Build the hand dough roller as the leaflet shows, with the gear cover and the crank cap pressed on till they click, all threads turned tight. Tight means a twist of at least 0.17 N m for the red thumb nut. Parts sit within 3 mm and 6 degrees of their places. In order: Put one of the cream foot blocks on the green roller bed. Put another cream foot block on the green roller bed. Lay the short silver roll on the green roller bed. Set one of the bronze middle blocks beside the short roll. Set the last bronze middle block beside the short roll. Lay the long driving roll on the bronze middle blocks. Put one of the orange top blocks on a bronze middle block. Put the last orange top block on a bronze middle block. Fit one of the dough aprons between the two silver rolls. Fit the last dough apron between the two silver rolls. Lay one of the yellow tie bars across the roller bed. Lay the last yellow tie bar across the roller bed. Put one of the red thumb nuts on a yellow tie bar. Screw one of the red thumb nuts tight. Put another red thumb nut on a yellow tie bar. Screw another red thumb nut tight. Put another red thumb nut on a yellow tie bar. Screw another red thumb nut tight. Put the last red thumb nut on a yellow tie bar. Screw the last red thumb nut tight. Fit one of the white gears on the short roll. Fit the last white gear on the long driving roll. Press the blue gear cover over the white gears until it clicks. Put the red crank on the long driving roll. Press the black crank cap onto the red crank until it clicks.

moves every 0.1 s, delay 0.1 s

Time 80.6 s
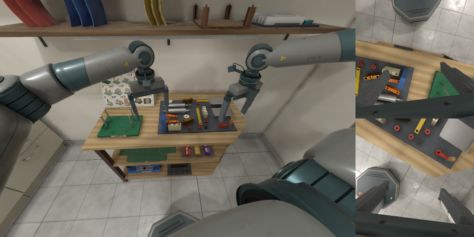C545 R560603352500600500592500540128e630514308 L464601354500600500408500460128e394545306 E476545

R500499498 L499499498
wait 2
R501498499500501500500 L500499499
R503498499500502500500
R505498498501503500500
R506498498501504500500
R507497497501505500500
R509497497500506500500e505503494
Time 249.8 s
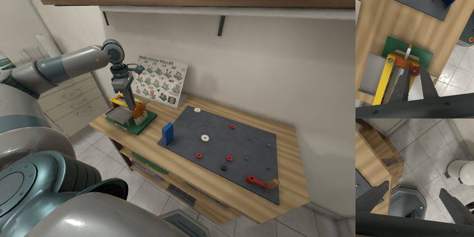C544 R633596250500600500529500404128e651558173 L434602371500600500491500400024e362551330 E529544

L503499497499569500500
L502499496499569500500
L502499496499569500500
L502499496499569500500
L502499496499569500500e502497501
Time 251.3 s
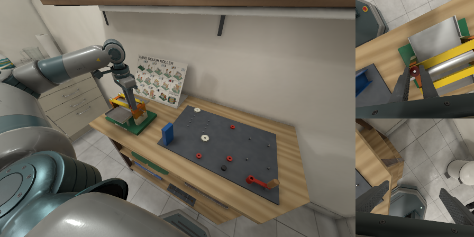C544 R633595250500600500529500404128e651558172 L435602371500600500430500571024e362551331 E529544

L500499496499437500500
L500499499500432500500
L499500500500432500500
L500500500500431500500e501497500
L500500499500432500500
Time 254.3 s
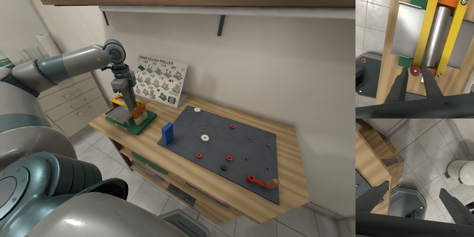C544 R633595251500600500529500404128e651558173 L435602371499600500513500599034e362550331 E529544

L499499499500548500500
L499499499500565500494
L500500499500569500500
L500500498500570500494
L500500499500571500500
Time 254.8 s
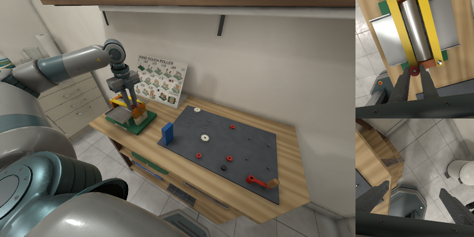C544 R633595251500600500529500404128e651558173 L435602371499600500570500571024e362551331 E529544

L500500499500571500494e500498499
L501500499500570499500
L501500499500570499500
L501500499500570500500
L502500499500571500500
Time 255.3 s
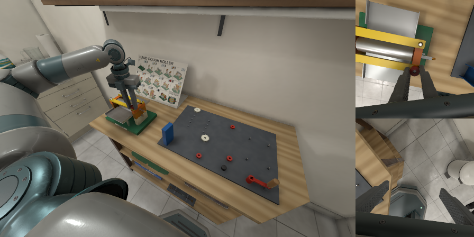C544 R633595251500600500529500404128e651558173 L434602371500600501597500474024e362551331 E529544

L502500499500571500500
L502500498499571500500
L503500498499571499500
L503500498499571499500e501498500
L503500497499571499500
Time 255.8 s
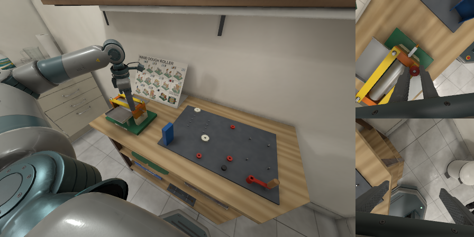C544 R633595251500600500529500404128e651558173 L434602371500600501524501403024e362551330 E529544

L502500497499570500500
L502500497499570500504
L502500497499570500500
L502499497499571500500
L501499497499571500500
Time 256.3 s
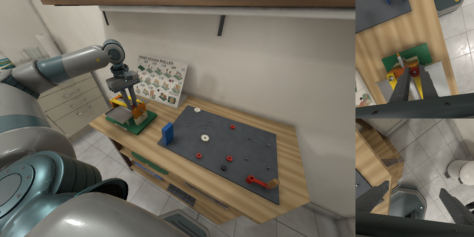C544 R633595250500600500529500404128e651558173 L435602371500600500427500431023e362551330 E529544

L501500497499568500500e502497501
L501499497500548500500
L501499498500526500500
L501499499500509500504
hold
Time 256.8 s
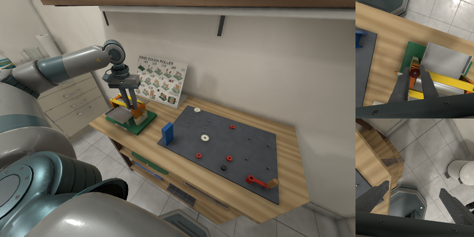C544 R633596251500600500529500404128e651558173 L434602371500600499400500507024e362551331 E529544

hold
hold
L502499500501500499500
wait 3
L501499500500512499500
L501499500500523499500
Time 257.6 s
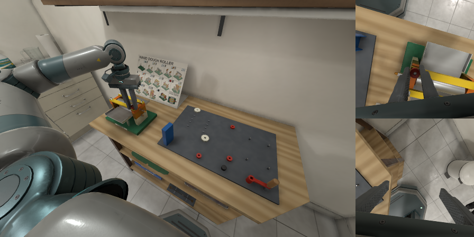C544 R633596251500600500529500404128e651558173 L435602371500600499400500510024e362551331 E529544

L502499500500522500500
L502499499501513500500
hold
hold
hold
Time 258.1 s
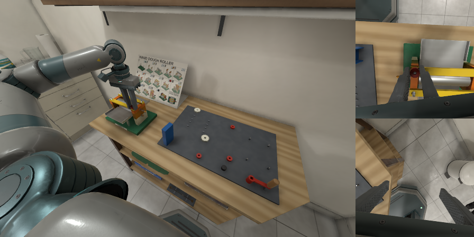C544 R633595251500600500529500404128e651558173 L434602371499600500405499532024e362551331 E529544

L502499499500512499500
L502499499500523499500
L502499499500522499500
L502499499500512500504
hold
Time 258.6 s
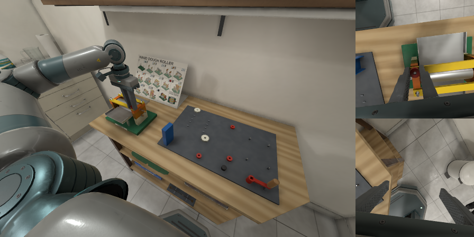C544 R633595251500600500529500404128e651558173 L434602371499600500413500549023e362551331 E529544

hold
hold
hold
L502499499500513499500
L502499499500524499500
L502499499500523499500
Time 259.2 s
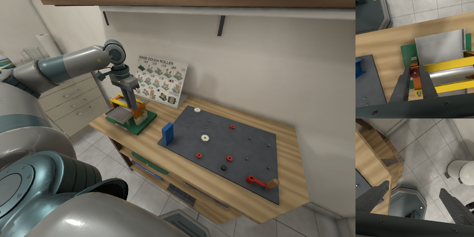C544 R633595251500600500529500404128e651558173 L434602371499600500416499554023e362551331 E529544

L502499498500514500500
hold
hold
hold
L502499498500500499513
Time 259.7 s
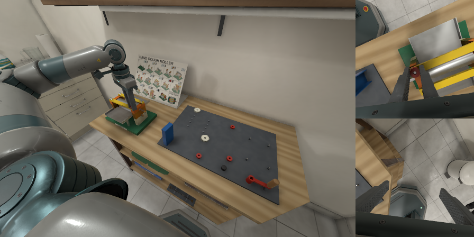C544 R633595251500600500529500404128e651558173 L434602371499600500428499570024e362551331 E529544

hold
hold
hold
L499494499
L500484499
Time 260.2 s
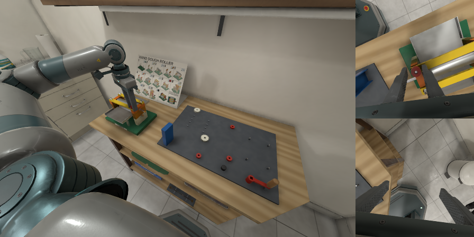C544 R633596251500600500529500404128e651558173 L435602371500600500428500570037e362551331 E529544

L503475497500499500500
L509469494500497500500
L520473487500492500500
L535481478500485500500e519486519
L549491470500478500500
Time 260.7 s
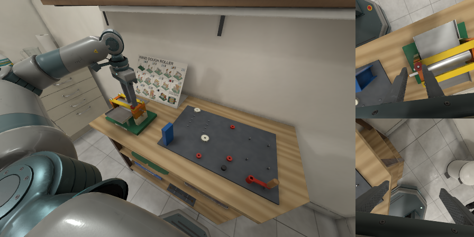C544 R633596251500600500529500404128e651558173 L437593369500600500426500567037e364549333 E529544

L558496464500472500500
L562500461500467500500
L564503460499463500500e549482536
L563507460499459500500e553481535
L563512460499457499500e558482533
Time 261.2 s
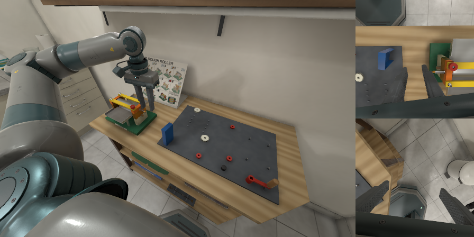C544 R633596251500600500529500404128e651558173 L461591355499600501405499531037e379542346 E529544

L562518461500456499500e562486532
L561523462500456499500e566489530
L560528463500457499500e570494528
L558532464500457498500e572498523
L557536464500459498500e574503520
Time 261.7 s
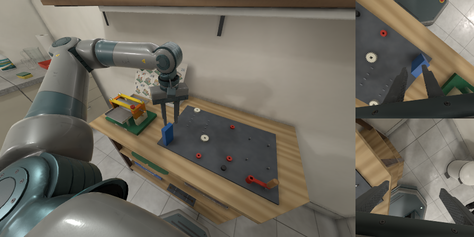C544 R633596250500600500529500404128e650558173 L488599338498600500406499466037e407535360 E529544

L556538465500461498500e576507516
L553540467499466498500
L549543469499470499500
L539540475500477499500
L525535483500484499500
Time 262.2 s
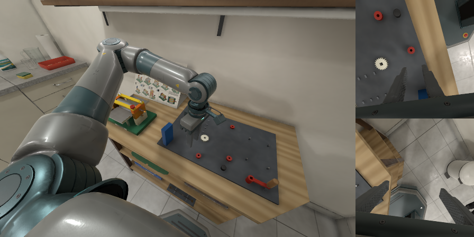C544 R633596250500600500529500404128e650558173 L512616324499600500438499422037e440538367 E529544

L513524492500491498500
L504513496
hold
hold
hold
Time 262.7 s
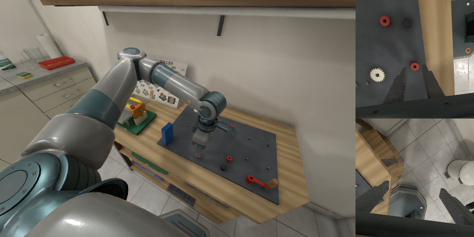C544 R633596250500600500529500404128e650558173 L519626319500600500451500413037e450545367 E529544

L499506500500499500510
L498514500
L497521500e501512501
L498522500
L498520500
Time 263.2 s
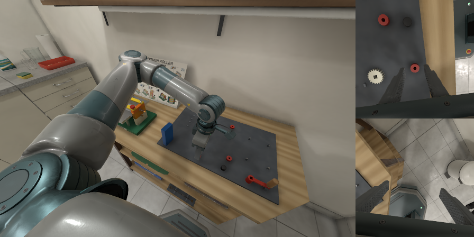C544 R633596250500600500529500404128e650558173 L519630320500600500451500413047e450547368 E529544

L499516500
L499510500
hold
L499500499
hold
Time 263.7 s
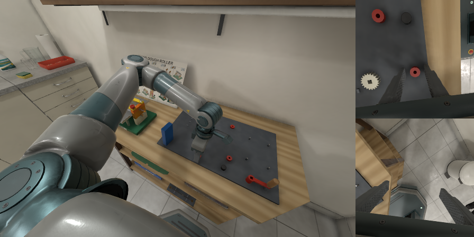C544 R633595250500600500529500404128e650558173 L518636320500600500451500413047e451551368 E529544

hold
hold
hold
L498499500
hold
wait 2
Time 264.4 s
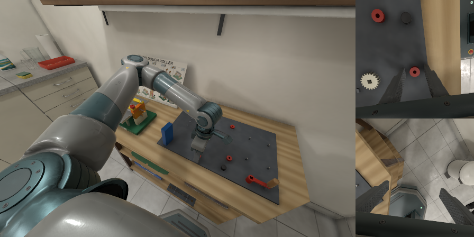C544 R633595250500600500529500404128e650558173 L518636320500600500451500413047e451551368 E529544

L499500500500500500460
L499500500500500500460
L498500500500500500460
hold
L499497500
L499488499
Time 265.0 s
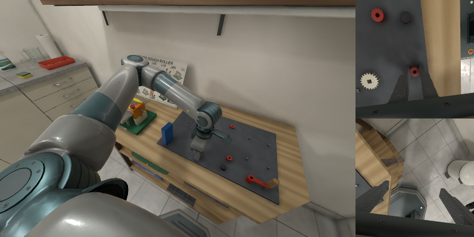C544 R633595250500600500529500404128e650558173 L518636320500600500451500413023e450551368 E529544

L498475500500498500500
L494456502500490500500
L488441506500481500500e479460497
L474436514500471500500e459456495
L461441522500465500500e442461492
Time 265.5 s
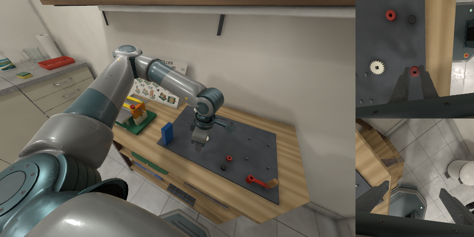C544 R633595250500600500529500404128e650558173 L516620321500600500464500407023e447543367 E529544

L447453530500459500500e425473488
L439463535500456501500e418483484
L435470537500452501500e415491479
L434473538500449501500e417497474
L433476538500446501500e420503470
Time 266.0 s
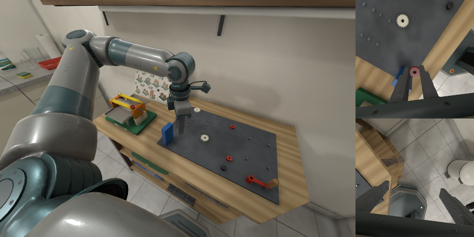C544 R633596250500600500529500404128e650558173 L493602335501600500527499404023e415531362 E529544

L432478539500445501500e425507466
L431482540500443501500
L431485540501443502500
L430488541500442502500
L430491541500443502500
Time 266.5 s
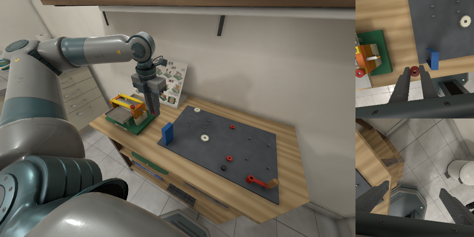C544 R633596250500600500529500404128e651558173 L464593352501600499590499456023e382535347 E529544

L429493541501444501500
L429496541501445502500
L429498541501447502500
L430501541500450502500
L430503541501453502500
